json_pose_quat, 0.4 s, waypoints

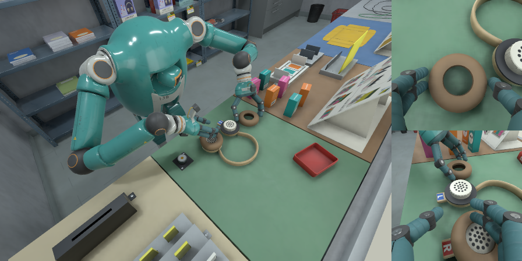R 435 -27 72, 18 81 -56, 98 -20 4, 39, tips 0 -29 145, 12 28 147, -12 28 147. L 480 162 24, 50 -31 -81, -53 -85 0, 90, tips 0 57 145, 12 -50 147, -12 -52 147. Base. Camera 775 -363 578, -54 41 -74, 68 73 -10
{"right": {"position": [0.435, -0.027, 0.072], "rotation": [0.285, -0.677, -0.566, -0.374], "gripper": 0.039, "thumb": [0.000, -0.029, 0.145], "index": [0.012, 0.028, 0.147], "middle": [-0.012, 0.028, 0.147]}, "left": {"position": [0.480, 0.162, 0.024], "rotation": [0.085, 0.915, -0.260, 0.296], "gripper": 0.090, "thumb": [0.000, 0.057, 0.145], "index": [0.012, -0.050, 0.147], "middle": [-0.012, -0.052, 0.147]}, "base": [0.000, 0.000, 0.000]}

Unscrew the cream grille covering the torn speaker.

{"right": {"position": [0.435, -0.026, 0.053], "rotation": [0.294, -0.689, -0.562, -0.350], "gripper": 0.047, "middle": [-0.012, 0.044, 0.150]}, "left": {"position": [0.483, 0.162, 0.028], "rotation": [0.085, 0.915, -0.261, 0.295], "gripper": 0.099, "thumb": [0.000, 0.059, 0.145], "index": [0.012, -0.058, 0.147], "middle": [-0.012, -0.058, 0.146]}}
